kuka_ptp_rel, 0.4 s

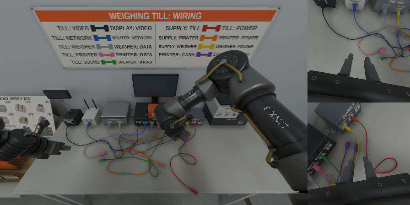R joints 100 -3 -131 108 -74 -17 63, 504 -150 110, 37 -34 -87, -67 -74 0, 25. L joints 107 80 -125 133 -54 -26 -56, 408 424 150, 41 -7 -91, -17 -99 0, 30. Torso joints 785. Base. Head 0 42. Camera 134 -1 687, 74 0 -67, 0 -100 0

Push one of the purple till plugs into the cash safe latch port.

R: PTP_REL {A1 -0.97, A2 0.73, A3 0.28, A4 -5.34, A5 0.95, A6 2.60, A7 -2.25}
L: PTP_REL {A1 -0.02, A2 -0.28, A3 0.00, A4 -0.03, A5 -0.06, A6 -0.03, A7 0.26}
